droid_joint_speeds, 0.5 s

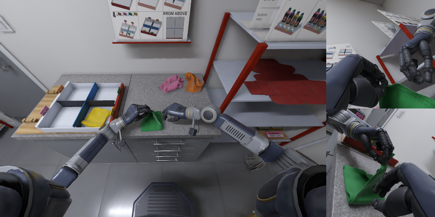R joints 57 52 -97 99 81 -35 -35, 466 -25 82, 17 35 -92, 40 83 39, 8, tips 15 35 125, 24 58 126, 7 58 125, -10 40 66, -21 39 60. L joints 75 34 -101 78 -20 51 54, 494 75 109, 48 -78 -39, -20 33 -92, 0, tips 16 -47 121, 23 -56 124, 5 -49 121, -10 -43 56, -22 -41 51. Torso joints 649. Base. Head 0 52. Camera 108 0 634, 61 0 -79, 0 -100 0

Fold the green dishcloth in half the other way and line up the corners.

[0.00, 0.00, 0.00, 0.00, 0.00, 0.00, 0.00, 0.92, 0.000, 0.000, 0.000, 0.000, 0.000, 0.000, 0.000, 0.000, 0.000, 0.000, 0.000, 0.000, 0.000, 0.000, 0.000, -0.01, -0.03, 0.04, -0.02, 0.03, 0.06, -0.02, 1.00, 0.000, 0.000, 0.000, 0.000, 0.000, 0.000, 0.000, 0.000, 0.000, 0.000, 0.000, 0.000, 0.000, 0.000, 0.000, 0.000, 0.000, 0.000, 0.000, 0.00, 0.00]
